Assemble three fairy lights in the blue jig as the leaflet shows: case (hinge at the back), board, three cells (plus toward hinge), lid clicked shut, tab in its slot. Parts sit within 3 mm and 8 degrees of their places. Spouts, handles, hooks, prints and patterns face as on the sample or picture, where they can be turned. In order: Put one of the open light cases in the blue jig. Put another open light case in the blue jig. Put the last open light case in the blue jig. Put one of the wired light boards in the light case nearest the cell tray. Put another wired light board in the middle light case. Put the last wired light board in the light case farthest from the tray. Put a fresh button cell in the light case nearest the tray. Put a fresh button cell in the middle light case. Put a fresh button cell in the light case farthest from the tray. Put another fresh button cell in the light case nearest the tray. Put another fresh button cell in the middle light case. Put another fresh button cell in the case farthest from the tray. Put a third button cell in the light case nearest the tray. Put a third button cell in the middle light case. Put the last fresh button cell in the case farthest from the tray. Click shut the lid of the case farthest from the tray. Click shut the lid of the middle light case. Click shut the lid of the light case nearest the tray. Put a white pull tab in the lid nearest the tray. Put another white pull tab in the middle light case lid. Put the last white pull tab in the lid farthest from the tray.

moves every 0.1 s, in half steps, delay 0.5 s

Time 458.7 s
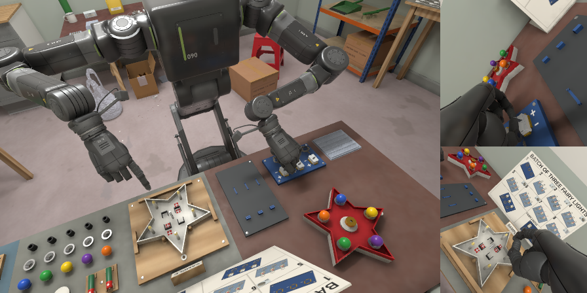C547 R431617335500600500567500426000t533578594i529610621m505540564r490538559l478537554e348566395 L542651360529596499456514589000t518460606i519448607m507455563r490458556l478458551e583599427

L500506500i502510494
L501506502
L501506502m500500499
L503506501
L501508502
L501508502
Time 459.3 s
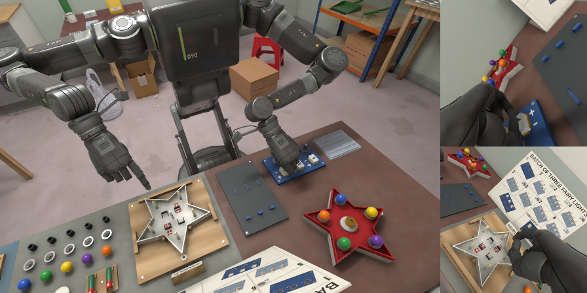C547 R431617335500600500567500426000t533578594i529610621m505540564r490538559l478537554e348566395 L543652360529596499456514589000t518460606i519448608m507456564r490457556l478458551e583599427

hold
L501504502
L501502502
L501500502
hold
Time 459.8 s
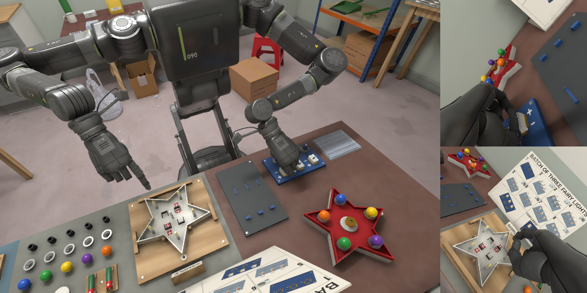C547 R431616336500600500567500426000t533578594i529610621m505540564r490538559l478537554e348566395 L542653360529596499456515589000t518460606i520449608m507455562r490457556l478458551e583600428

hold
Lt501495497i501505497
Lt500500499i500501500
Lt500501500i500499500
Lt500502500i500498500
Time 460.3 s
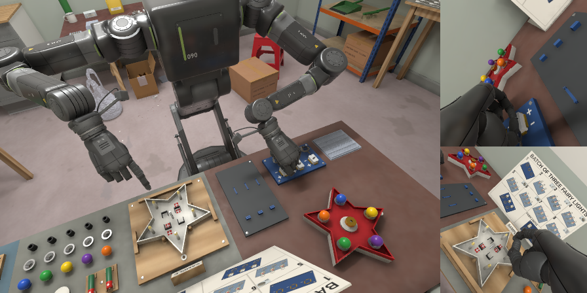C547 R431617336500600500567500426000t533578594i529610621m505540564r490538559l478537554e348566395 L542653360529596499456514589000t518460606i520449608m507455562r490457556l478458551e583600428

Lt500502500i500497500
Lt500503500
Li499498501
Lt500503501
L503498501
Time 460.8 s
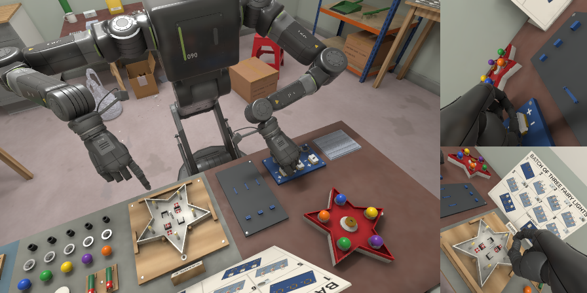C547 R431616335500600500567500426000t533578594i529610621m505540564r490538559l478537554e348566395 L542653360529596499456514589000t518461605i520448607m507455562r490457556l478458551e583600427

L503494501
L503490501i500499500
L501484502i500498500m500501502r500501501l500501501
L505480504t500498501m500501506r500502504l500502504
L510480505499500498500l500501503e510484501
